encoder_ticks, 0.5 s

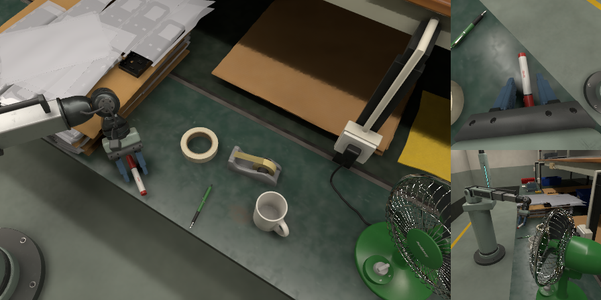R joints -57 86 112 138 -35 -86 -88, 561 564 21, 49 -30 -82, -53 -85 0, 44. Camera 984 319 909, -24 44 -87, 85 53 3
1396,3028,112,138,1647,1068,1042,44

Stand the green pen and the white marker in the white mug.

1396,3028,112,138,1647,1068,1042,0
